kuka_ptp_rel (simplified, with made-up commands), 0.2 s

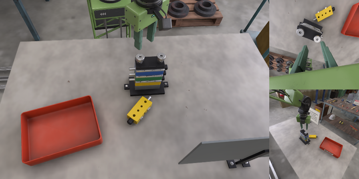R joints -1 23 96 0 61 151, 800 19 227, 0 0 -100, 51 -86 0, 40. Torso joints 631. Base. Camera 1205 -108 638, -52 13 -85, 21 98 3

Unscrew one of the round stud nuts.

PTP_REL {A1 0.50, A2 0.65, A3 0.01, A4 -0.49, A5 -0.64, A6 12.45}
